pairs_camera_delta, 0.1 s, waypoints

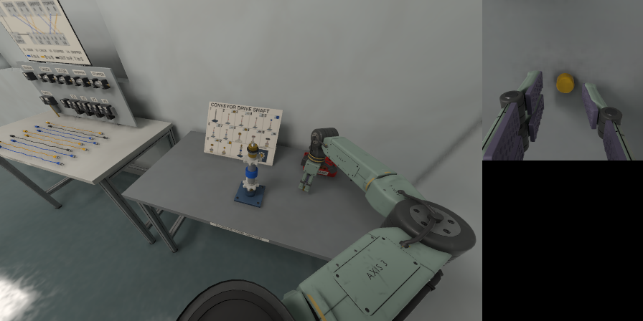R 299 105 738, 0 77 64, 56 -53 63, 40. Base. Camera 604, 0 -76 -65

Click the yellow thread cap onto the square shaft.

position x=+1 y=+3 z=+5 rotation rx=+0.5 ry=-0.3 rz=-0.7 | base forward=+0 left=+0 turn_left=+0.0
